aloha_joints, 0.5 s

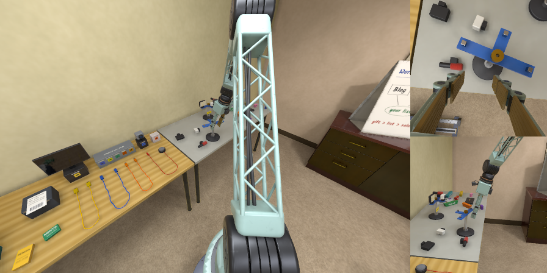R joints 46 42 99 22 30 117, 676 -583 189, 27 -1 -96, -4 -100 0, 71. Torso joints 149. Camera 42 150 812, 57 -55 -61, -69 -72 0
[0.808, 0.735, 1.720, 0.393, 0.520, 2.047, 0.40, 0.149]

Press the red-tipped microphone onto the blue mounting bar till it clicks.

[0.834, 0.731, 1.924, 1.034, 0.364, 1.381, 0.70, 0.149]
